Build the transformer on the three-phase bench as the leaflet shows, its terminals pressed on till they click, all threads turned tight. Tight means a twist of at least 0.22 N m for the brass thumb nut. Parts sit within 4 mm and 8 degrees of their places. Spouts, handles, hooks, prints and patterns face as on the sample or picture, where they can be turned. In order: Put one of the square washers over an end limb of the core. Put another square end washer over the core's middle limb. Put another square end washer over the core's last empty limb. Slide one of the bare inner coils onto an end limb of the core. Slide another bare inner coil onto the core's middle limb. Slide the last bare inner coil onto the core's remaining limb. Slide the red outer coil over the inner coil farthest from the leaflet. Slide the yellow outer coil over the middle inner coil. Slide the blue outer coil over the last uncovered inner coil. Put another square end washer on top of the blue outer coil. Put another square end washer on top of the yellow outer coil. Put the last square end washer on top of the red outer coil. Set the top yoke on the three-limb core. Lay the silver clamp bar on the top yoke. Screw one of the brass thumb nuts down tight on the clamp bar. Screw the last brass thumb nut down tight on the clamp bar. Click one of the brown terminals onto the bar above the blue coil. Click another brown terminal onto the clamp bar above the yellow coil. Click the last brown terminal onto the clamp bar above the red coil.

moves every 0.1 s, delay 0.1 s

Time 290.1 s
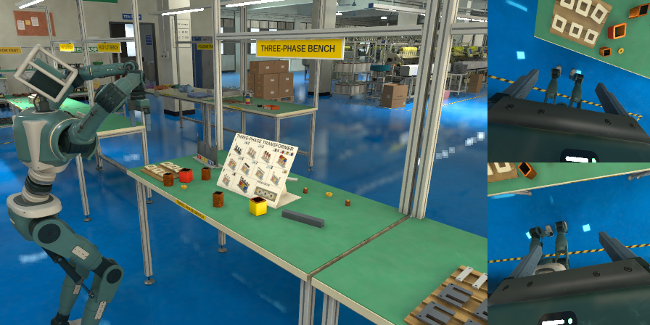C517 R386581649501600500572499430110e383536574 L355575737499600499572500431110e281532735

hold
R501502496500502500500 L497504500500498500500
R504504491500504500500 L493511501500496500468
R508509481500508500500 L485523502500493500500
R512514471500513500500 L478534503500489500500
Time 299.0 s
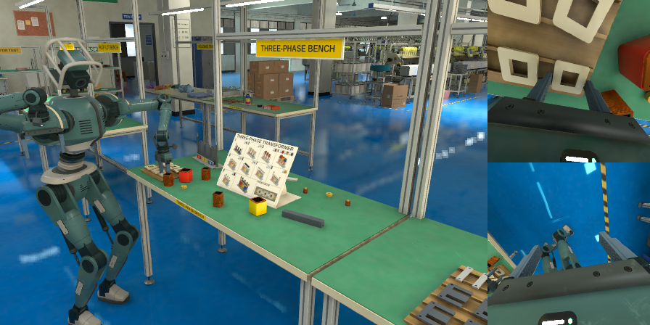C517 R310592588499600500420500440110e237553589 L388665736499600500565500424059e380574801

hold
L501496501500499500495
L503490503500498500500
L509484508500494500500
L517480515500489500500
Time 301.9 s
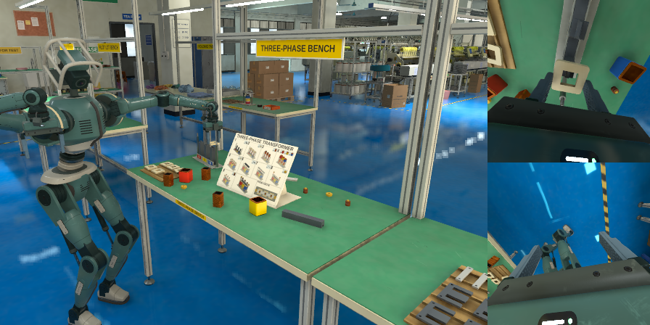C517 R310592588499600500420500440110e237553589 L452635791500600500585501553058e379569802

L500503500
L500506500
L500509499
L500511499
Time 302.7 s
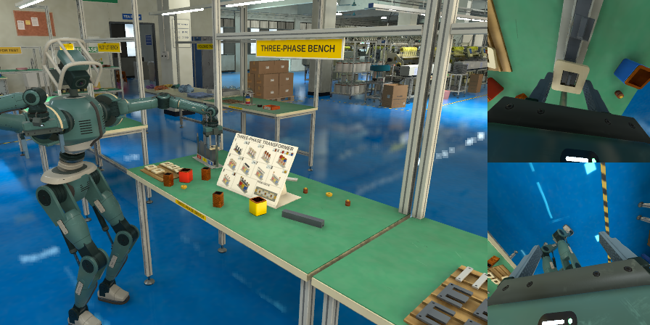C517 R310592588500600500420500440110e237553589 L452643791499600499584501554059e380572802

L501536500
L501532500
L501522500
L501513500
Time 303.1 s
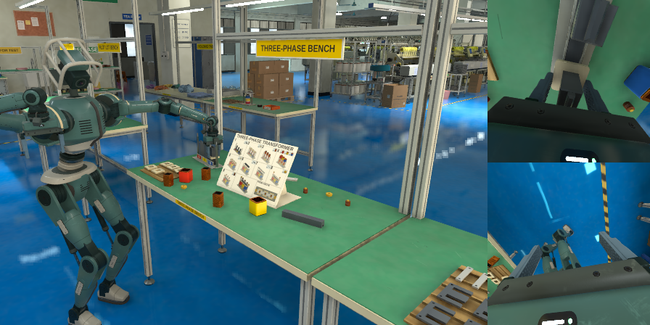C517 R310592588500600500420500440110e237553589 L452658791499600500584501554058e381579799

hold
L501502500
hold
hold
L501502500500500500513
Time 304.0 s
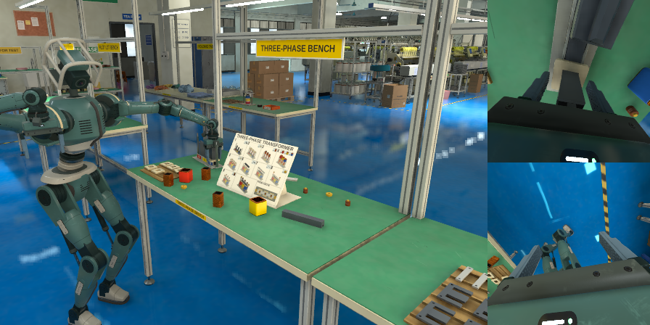C517 R310592588500600500420500440110e237553589 L452661791500600500584500554071e382580798

L499489500
L498475499
L496460498e493478510
L493453494500501500506e491473512
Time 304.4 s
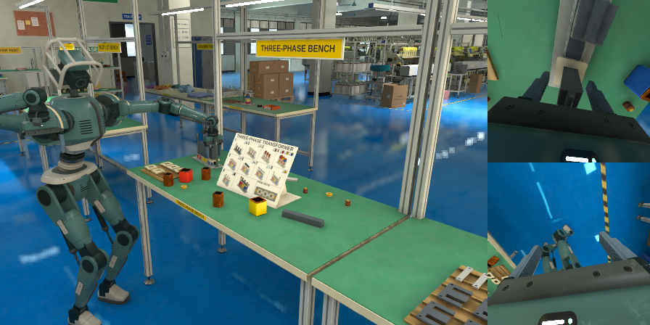C517 R310592588499600500420500440110e237553589 L452654791500600500584501554071e381578800

L488455491e488478515
L480466484e486484517
L472482477500501501500
L465498471
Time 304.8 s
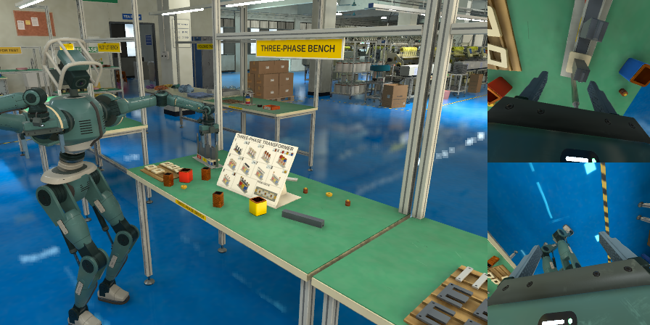C517 R310592588499600500420500440110e237553589 L445638786500600500585500553077e376568806

L463513469500502501500
L463521469
L464525469500502500500
L464526469
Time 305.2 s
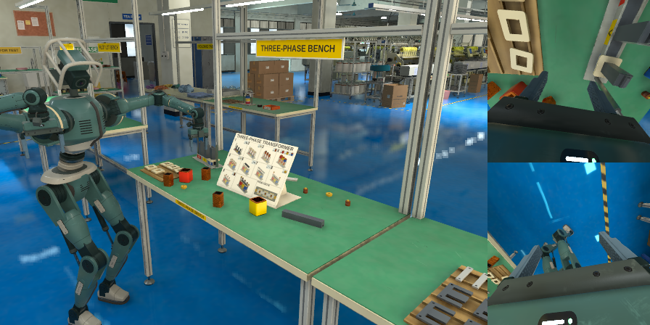C517 R310592588499600500420500440110e237553589 L430643773499600500586500551077e370568813

L464526469500502501500
L464526470
L466525471499502500500
L470522475
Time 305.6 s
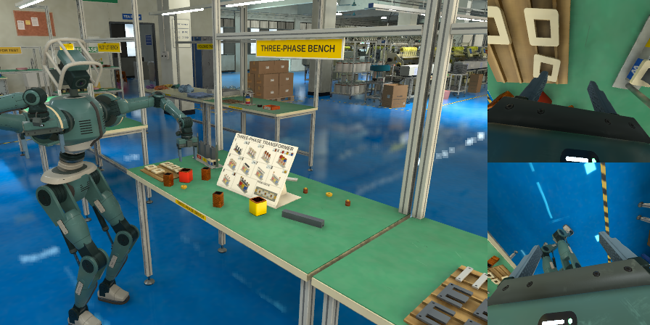C517 R310592588499600500420500440110e237553589 L415653760499600500587501549077e370571813

L478516481
L487509489500501501500
L494504495
L499501499500500500500
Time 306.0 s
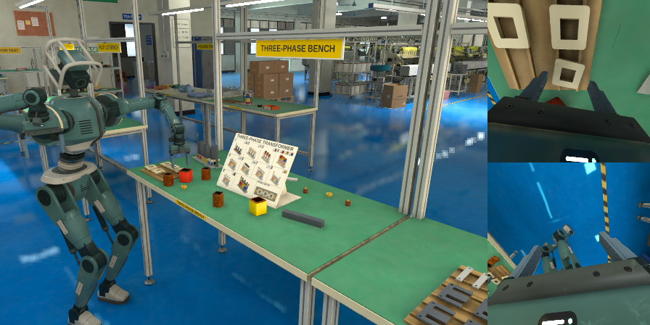C517 R310592588499600500420500440110e237553589 L407659754499600500588501548077e371573812

hold
hold
L500506500
L499512500
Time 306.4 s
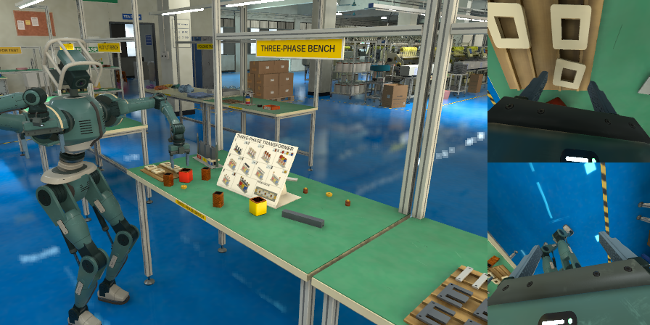C517 R310592588499600500420500440110e237553589 L407660754499600500588501548077e371573812

L499514500
L499511500
L500507500
hold
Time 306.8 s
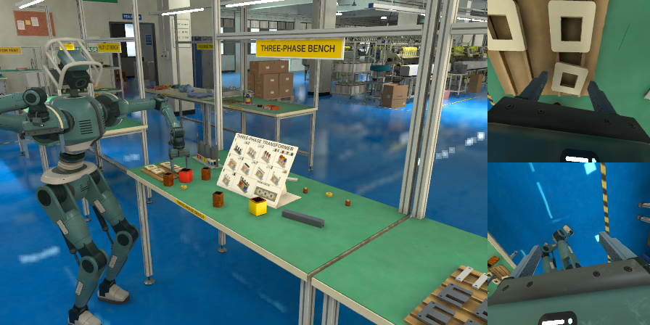C517 R310592588499600500420500440110e237553589 L406665754499600500588501548077e372575811

hold
L500499500500500500476
hold
hold
hold
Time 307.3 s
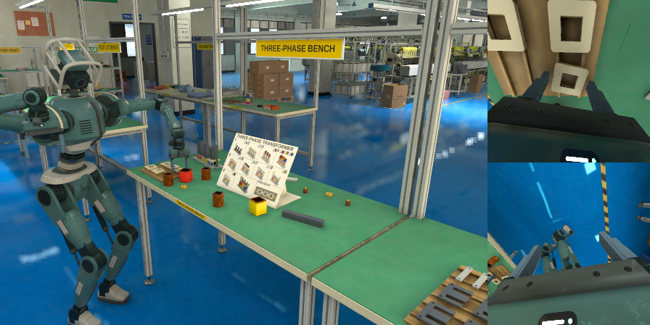C517 R310592588499600500420500440110e237553589 L406665754499600500588501548068e373575811

hold
hold
L500499501500500500494
L502494503
L505487507
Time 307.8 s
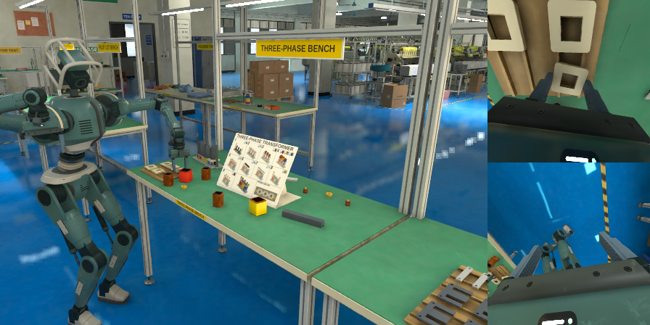C517 R310592588499600500420500440110e237553589 L406665754499600500588501548058e372575811

L511479517
L517474528500499500500
L522473536
L524475540500499500500
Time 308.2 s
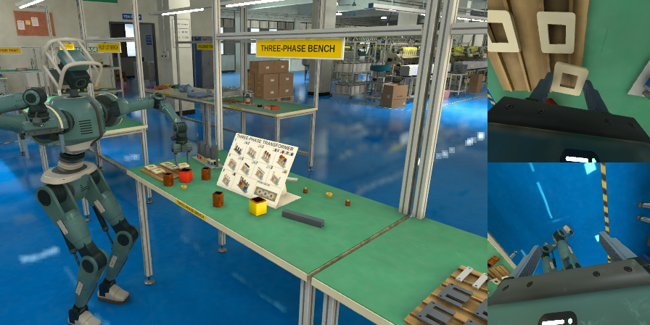C517 R310592588499600500420500440110e237553589 L411657760499600500588501548058e368573815

L525476542501498500500
L525475541
L525475541501499500500
L525475541500499500500
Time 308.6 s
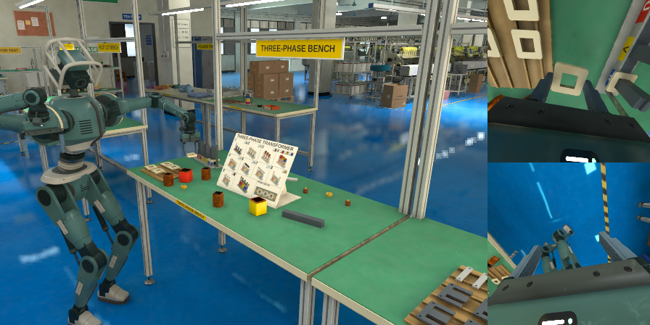C517 R310592588499600500420500440110e237553589 L421647777499600500587501550058e363573820

L526476542500498500500
L526478541e504493496
L526485541501499500500e507492493
L525492540501499500500
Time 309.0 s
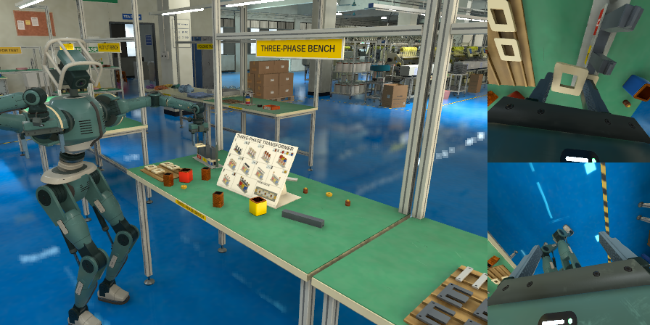C517 R310592588500600500420500440110e237554589 L432637794499600499586501552058e363571820

L519498532501499500500
L513501522
L507502512
hold
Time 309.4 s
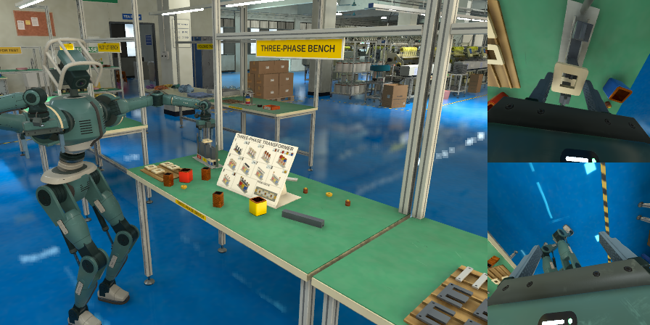C517 R310592588499600500420500440110e237553589 L440635808499600500585501553058e367570816

hold
hold
L499502499500499500500
L499504499
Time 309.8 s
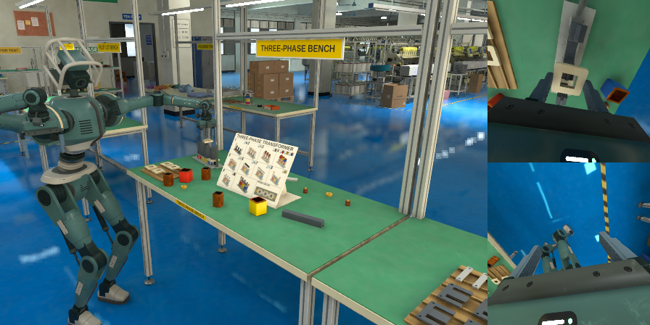C517 R310592588499600500420500440110e237553589 L441635809499600501585501553058e367570815

L499508500
L500511500
L500518500
L500525500
